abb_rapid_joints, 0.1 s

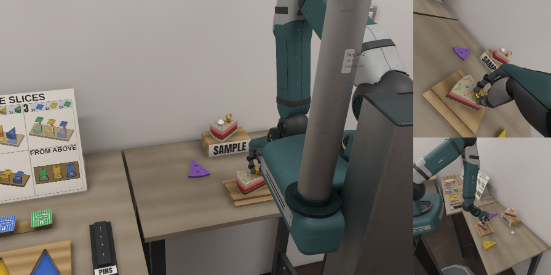R joints -15 52 141 -50 0, 405 109 72, 0 0 -100, 97 26 0, 0, tips 6 38 124, 26 55 125, 6 44 73. Torso joints 770. Base. Camera -562 445 785, 84 -16 -51, -17 -98 2
MoveAbsJ [-15.0,51.8,141.0,-49.9,0.3], vmax, fine, tool0;
g_MoveTo 0.0;
Set_thumb [6.0,37.9,124.4];
Set_index [25.6,54.9,125.3];
Set_middle [6.5,43.8,73.1];
Set_torso [769.8];
Set_base [0.0,0.0,0.0];

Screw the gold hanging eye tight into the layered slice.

Set_thumb [11.2,41.3,123.5];
Set_index [22.7,50.3,123.4];
Set_middle [6.5,43.7,72.4];
